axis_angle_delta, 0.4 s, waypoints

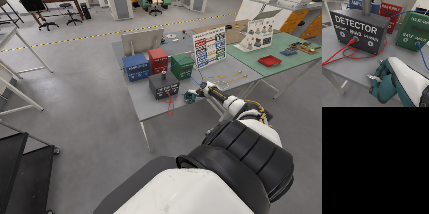R 387 -565 858, 11 41 -91, 97 -24 1, 2, tips 18 34 106, 19 57 108, 7 44 72, -10 40 64, -21 39 57. Base. Head -38 52. Camera 50 -53 1536, 48 -38 -79, -62 -79 0

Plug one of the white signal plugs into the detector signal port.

position: 0.0 0.0 0.0; gripper: 0.0; thumb: 0.0 0.6 -0.2; index: 0.1 -0.7 -0.3; middle: 0.0 0.0 -0.5; ring: 0.0 0.0 -0.5; little: 0.0 0.1 -0.3
base: 0.0 0.0 0.0
